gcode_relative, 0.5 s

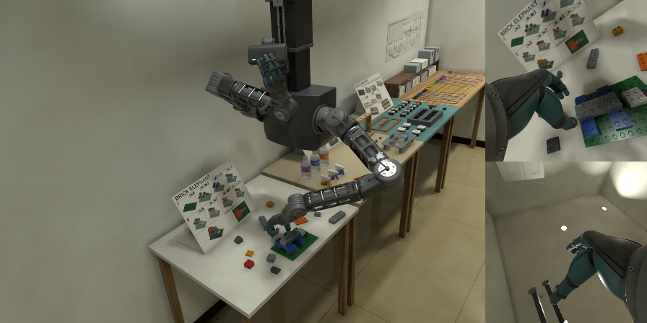R 396 159 1603, 11 -41 91, 63 73 25, 96, tips 15 -12 123, 21 106 124, 4 106 125, -13 107 122. L 376 167 856, -3 1 -100, -15 99 1, 53, tips 15 -13 124, 23 -80 125, 6 -80 125, -10 -41 65. Base. Camera 1350 999 1862, -62 -64 -44, -68 73 -11

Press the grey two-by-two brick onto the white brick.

T2 G91 G1 X48.5 Y-5.1 Z-40.5 A-0.4 B-1.3 C9.9 S52.9
T2 M100 (index) 1.0 0.1 0.0
